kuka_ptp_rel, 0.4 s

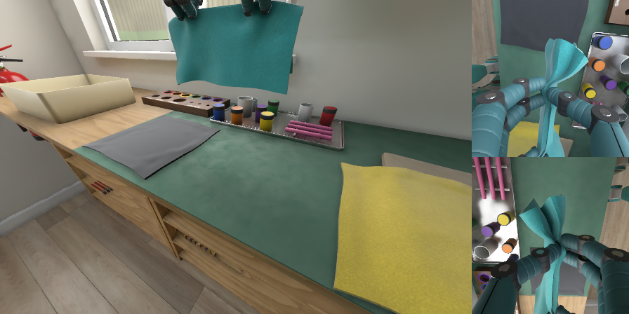R joints 116 8 -66 47 96 -101 -117, 479 132 262, 1 0 -100, -100 -1 -1, 0, tips 0 4 141, 12 19 145, -12 21 146. L joints 114 72 -89 93 -68 91 43, 480 256 263, 0 0 -100, 100 -2 0, 0, tips 0 4 141, 12 -13 145, -12 -12 145. Torso joints 480. Base. Head 25 35. Camera 188 37 211, 74 35 -57, 42 -91 0

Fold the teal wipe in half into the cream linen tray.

R: PTP_REL {A1 -0.03, A2 0.14, A3 0.03, A4 0.33, A5 0.02, A6 0.00, A7 0.19}
L: PTP_REL {A1 0.05, A2 0.04, A3 0.01, A4 0.13, A5 0.01, A6 0.00, A7 0.10}
SET_base({forward 1.4, left 21.7, turn_left 0.00})
